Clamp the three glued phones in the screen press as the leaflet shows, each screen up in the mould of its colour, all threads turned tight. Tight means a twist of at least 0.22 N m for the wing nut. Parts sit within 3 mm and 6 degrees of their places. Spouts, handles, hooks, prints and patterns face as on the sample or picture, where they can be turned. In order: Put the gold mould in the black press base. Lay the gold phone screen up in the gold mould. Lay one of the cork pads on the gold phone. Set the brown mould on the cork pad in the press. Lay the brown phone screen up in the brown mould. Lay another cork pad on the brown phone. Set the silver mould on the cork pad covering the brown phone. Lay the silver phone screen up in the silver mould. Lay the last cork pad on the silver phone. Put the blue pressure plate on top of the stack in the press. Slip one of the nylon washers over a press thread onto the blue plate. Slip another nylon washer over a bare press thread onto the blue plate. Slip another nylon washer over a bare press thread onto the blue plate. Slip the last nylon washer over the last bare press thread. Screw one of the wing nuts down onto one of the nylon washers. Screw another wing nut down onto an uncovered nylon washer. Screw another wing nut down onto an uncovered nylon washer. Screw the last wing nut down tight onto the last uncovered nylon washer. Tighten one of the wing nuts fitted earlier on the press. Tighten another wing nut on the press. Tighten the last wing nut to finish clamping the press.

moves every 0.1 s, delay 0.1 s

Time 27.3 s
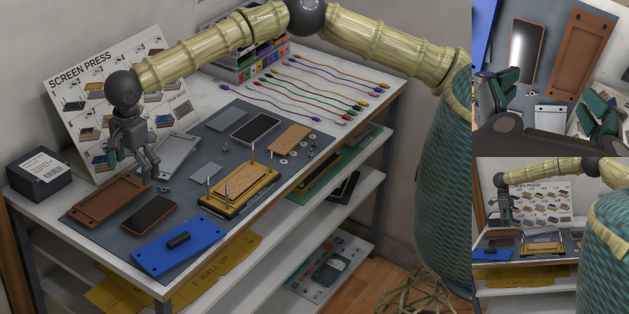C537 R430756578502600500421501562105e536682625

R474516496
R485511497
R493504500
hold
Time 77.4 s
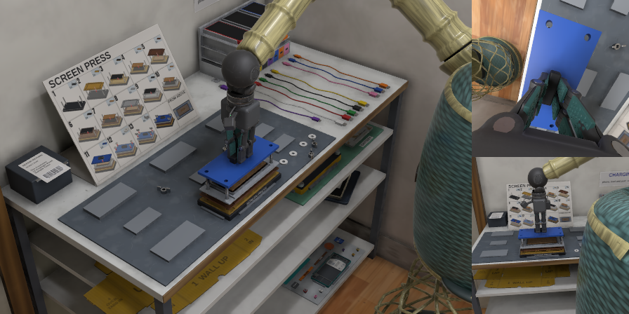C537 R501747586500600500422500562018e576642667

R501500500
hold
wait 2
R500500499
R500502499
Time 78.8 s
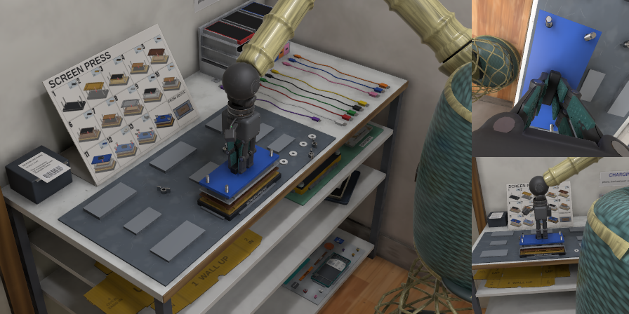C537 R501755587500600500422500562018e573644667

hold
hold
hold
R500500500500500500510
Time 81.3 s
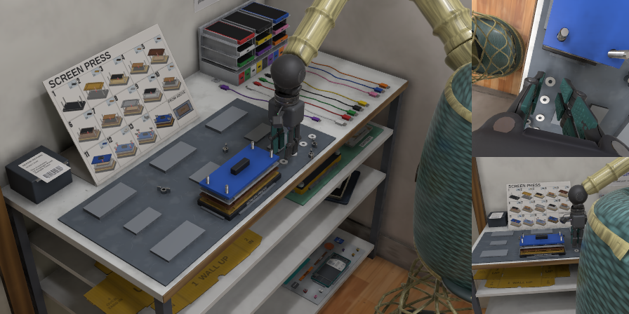C537 R531765616500600500422500562031e599647694

R500499499
hold
R500501500
R500505500
R500510499
R500516499
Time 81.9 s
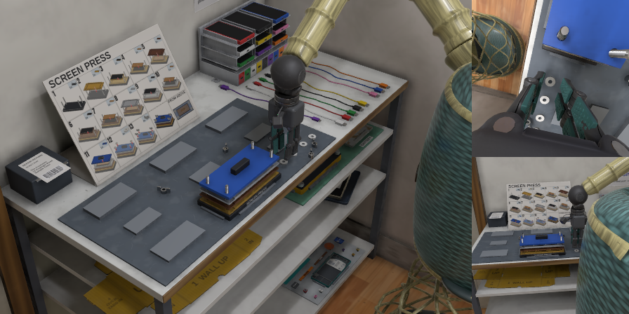C537 R530767616500600500422500562031e598648694

R500518499
R500514499e492507500
R500508500
R500503500
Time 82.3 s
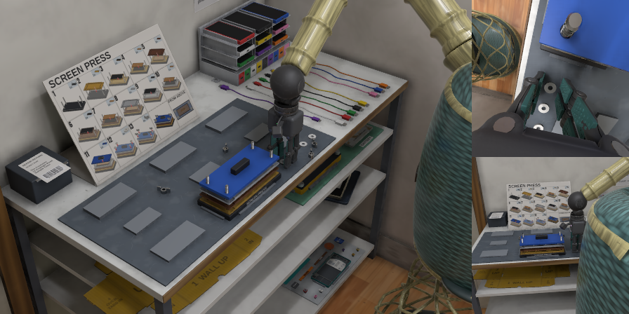C537 R530773616500600500422500562031e595650693

hold
R500502500500500500469
hold
hold
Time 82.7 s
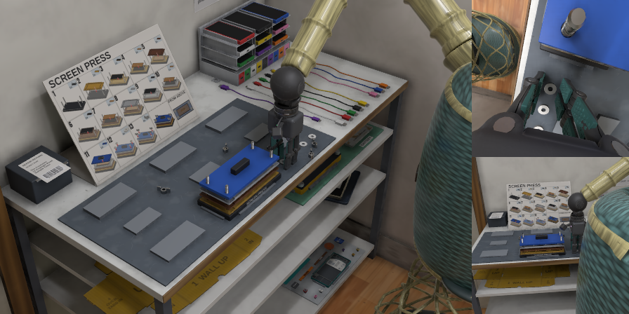C537 R530773616500600500422500562020e595650693

hold
R500499500
R500490500
R499477500
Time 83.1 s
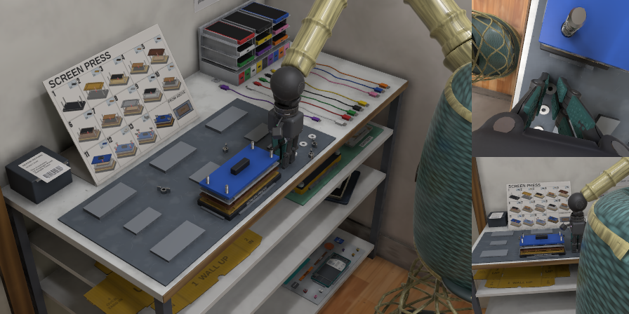C537 R530770616500600500422500562017e596649693

R498463497e516487501
R496454494e516485499
R491454487e508484492
R485459479e497485484
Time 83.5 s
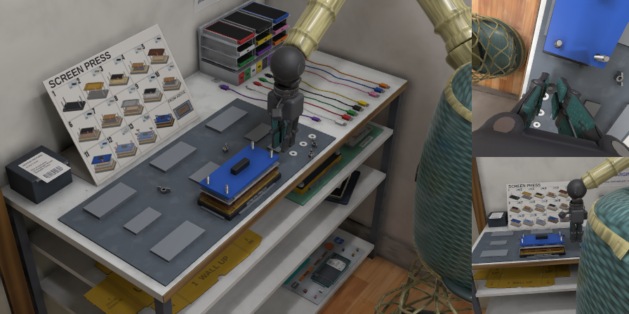C537 R528753613500600500422500562017e602643692

R479469470e484487476
R474477463e475490471
R472486459e469493467
R471492458e467497465
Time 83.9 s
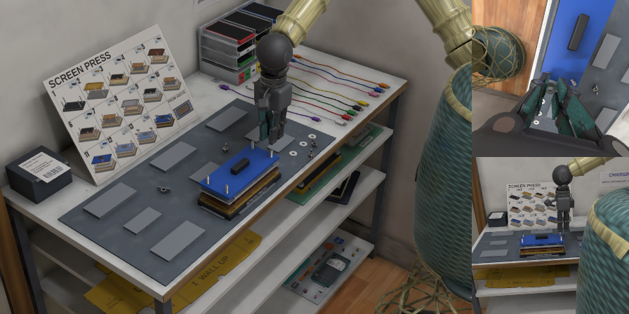C537 R518743598501600500422501562017e592638680

R469497456e465500463
R469500456e465503462
R469500456e467504462
R469501456e468506462
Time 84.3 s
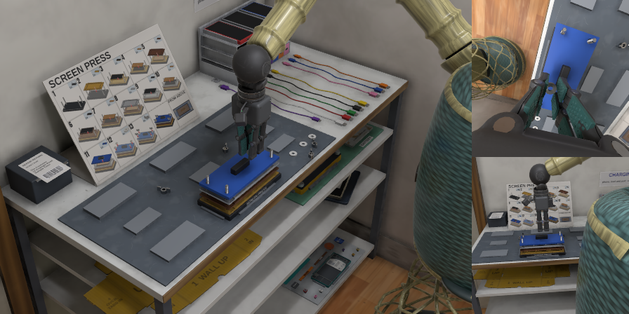C537 R504741579501600500422501562017e576638663

R472505460e471508465
R476508467e476509470
R483508477e483508479
R490505487e490505488
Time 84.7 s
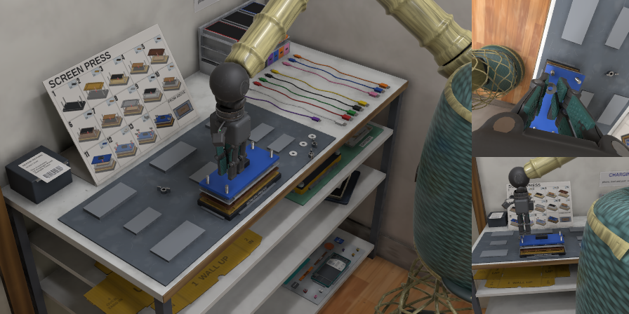C537 R493744565501600500422501562017e565642649

R496502494
hold
hold
hold
R500504500
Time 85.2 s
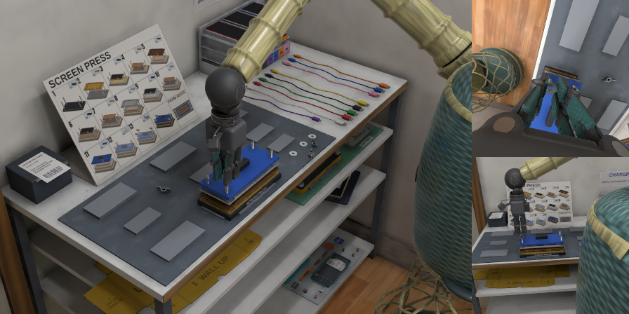C537 R492745563500600500422501562017e564643648

R500508500
R500511500
R500512501
R500511501
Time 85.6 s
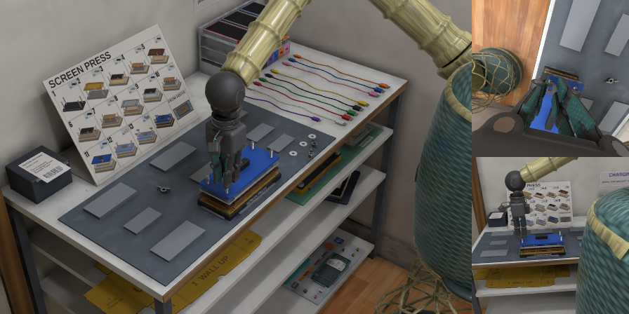C537 R492748563501600500422501562017e563644648

R500509500
R500510499e496506500
R500512499e495507500
R500510500
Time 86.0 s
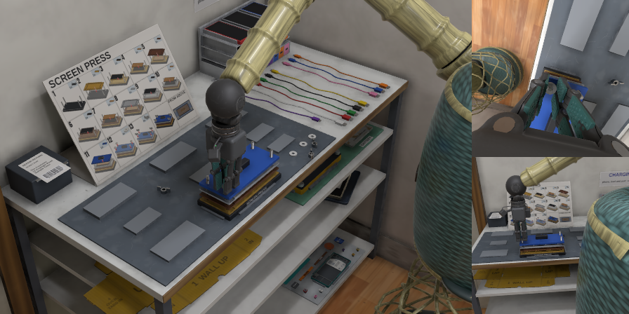C537 R492753563501600500422501562017e561646648

R500506500
R501503500
hold
R500500500
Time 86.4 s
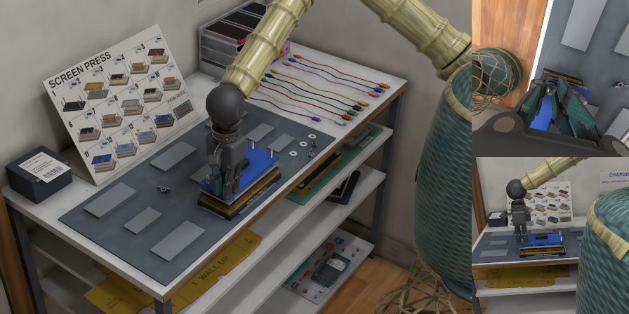C537 R492755563500600500422500562017e560647647

hold
hold
hold
R500500500500500500512
hold
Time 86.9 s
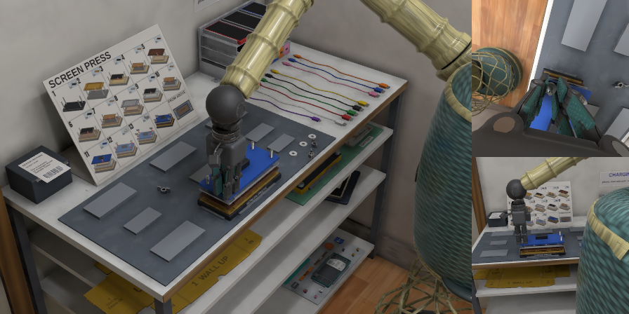C537 R492755563501600500422501562021e560647647

hold
hold
R501498501
R503493504
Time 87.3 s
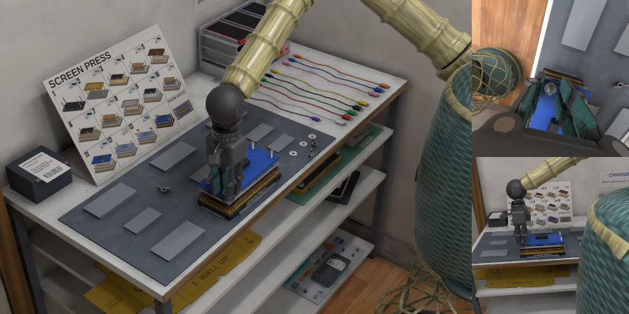C537 R492755563501600500422501562029e561646647

R507487510
R513483517
R519482526e522489527
R525485534e527490534
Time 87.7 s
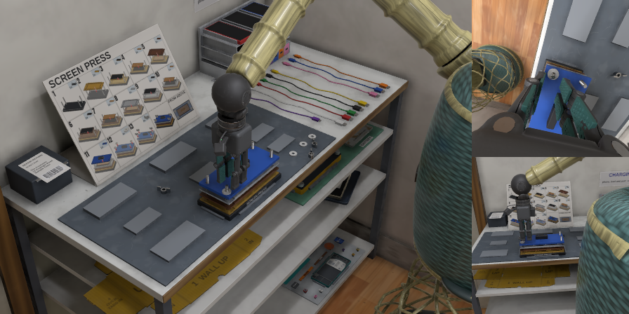C537 R498749571500600500422500562029e568642655

R527488539e531490537
R529488541e534491537
R529490540e535493536
R529492541e536496535
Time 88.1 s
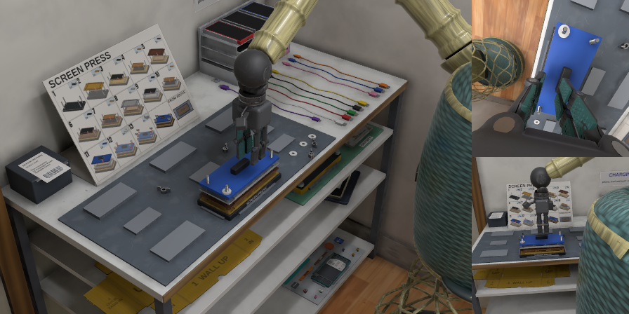C537 R510744588500600500422500562029e583638671

R529495541e536498535
R529498541e536500534
R528505539e533504531
R526513537e529508529
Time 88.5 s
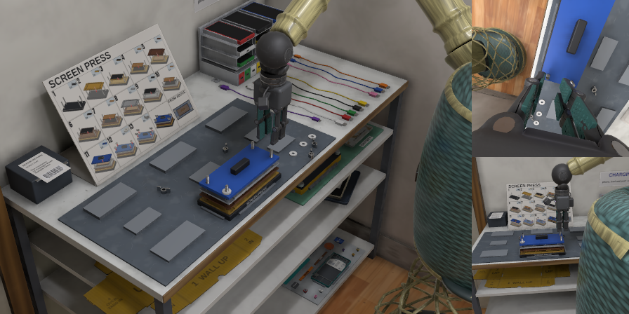C537 R523743606500600499422500562029e599638686

R524521534e523511526
R522529531e518514524
R520534527e513515521
R517535524e508515517
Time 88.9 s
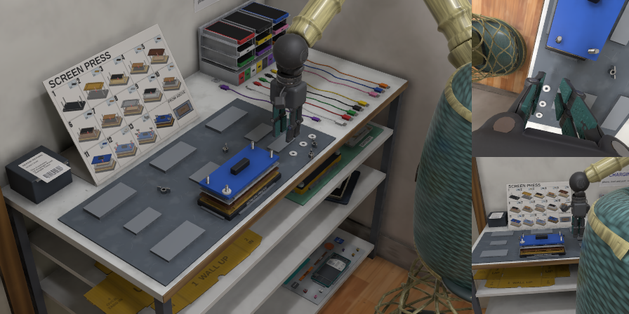C537 R534757621500600499422500562029e608644697

R512529518e504512512
R508519511e502509508
R505510505e501505504
R502504502e500501500
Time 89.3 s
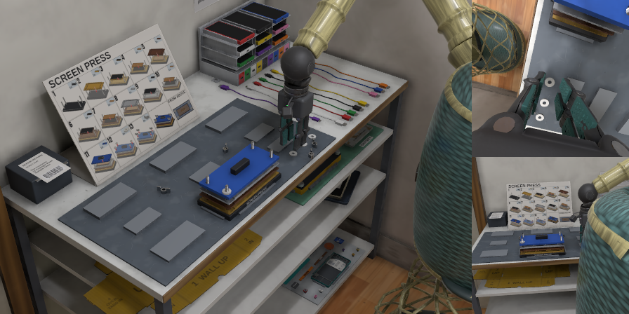C537 R538765625500600500422500562029e610649701

hold
hold
R500504499
R500511499
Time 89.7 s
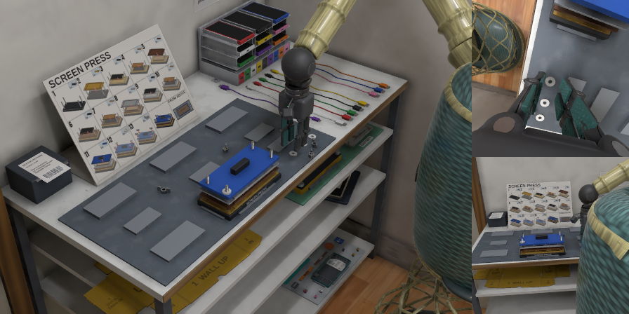C537 R538767625500600500422500562029e609649701

R499516500
R499518500
R500514500
R501508499e496506502
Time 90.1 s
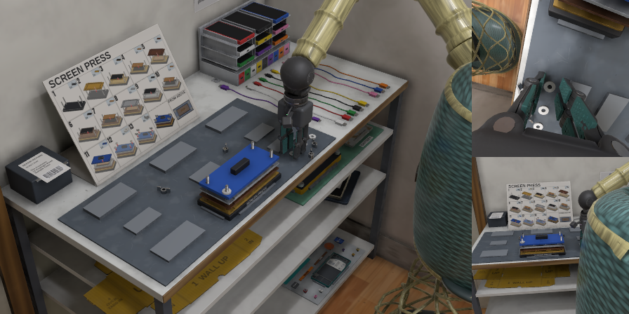C537 R537773625501600500422500562029e605651700

R501503499
hold
R500501500500500500471
hold
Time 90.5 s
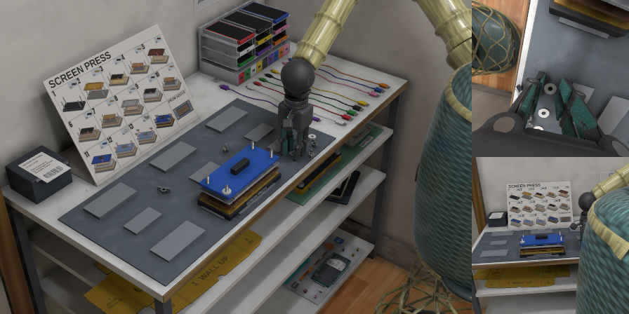C537 R538773625500600500422500562021e605652701

hold
hold
R499497499
R498490497
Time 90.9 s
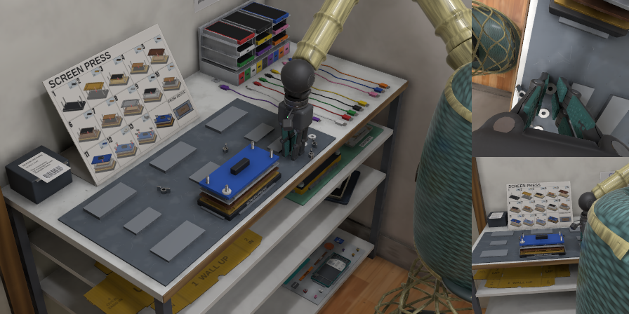C537 R538773625500600500422500562017e605651701

R495480492
R492470486e501487491
R488463480e498485487
R484461475e493483482
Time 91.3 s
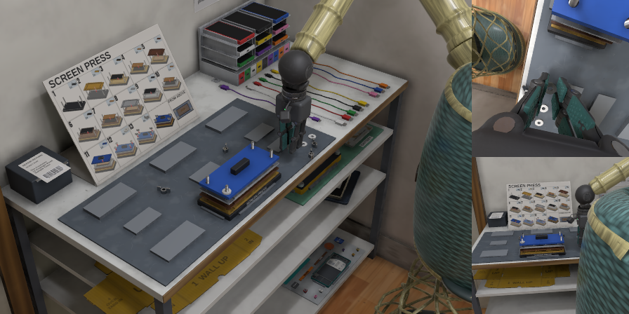C537 R533759618500600500422500562017e606646697

R481463471e488484479
R480465469e486485477
R481472470e484488477
R482483472e481492478
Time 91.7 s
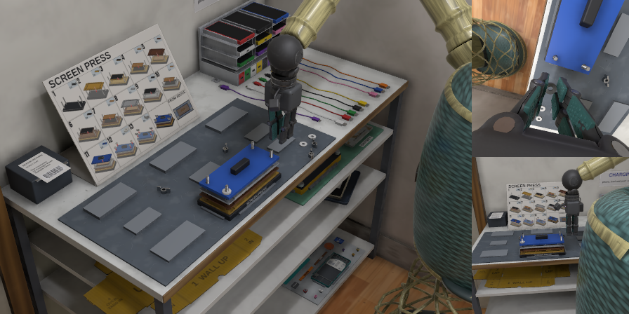C537 R525746607500600500422500562017e600639687

R486495477e482497482
R490501484e486500488
R494502491
hold
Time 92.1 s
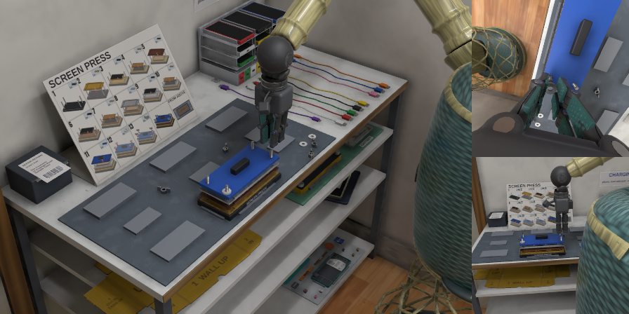C537 R521745600500600500422500562017e593638681

hold
hold
R500503500
R500507499
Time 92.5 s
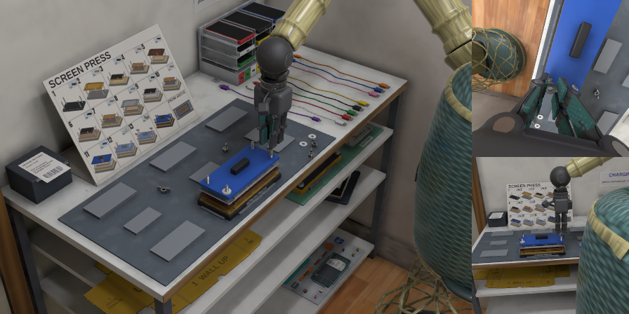C537 R520746599500600500422500562017e593638681

R500511499
R501512500
R501511500
R500509500
